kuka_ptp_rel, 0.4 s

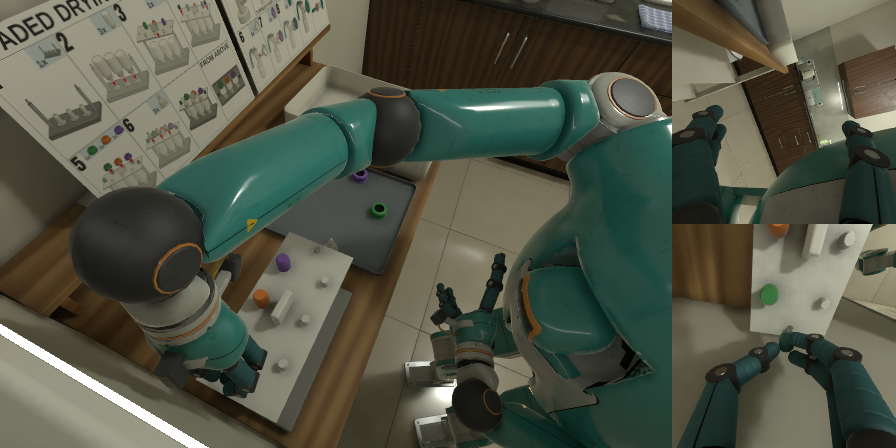R joints 107 22 -53 53 -96 100 68, 580 37 218, 1 15 -99, -97 26 3, 9, tips 0 -13 145, 12 13 146, -12 12 146. L joints 2 -1 -31 120 72 -83 87, 159 -139 45, -31 -94 -12, -40 1 92, 126, tips 0 75 145, 12 -74 147, -12 -74 147. Torso joints 451. Base. Camera 472 116 630, -8 -56 -82, -100 8 4

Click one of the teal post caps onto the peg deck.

R: PTP_REL {A1 -1.07, A2 -0.26, A3 -0.29, A4 1.30, A5 -0.15, A6 -0.73, A7 1.59}
R: GRIP(0.0)
L: PTP_REL {A1 -0.04, A2 0.04, A3 0.03, A4 0.04, A5 0.06, A6 -0.01, A7 -0.03}
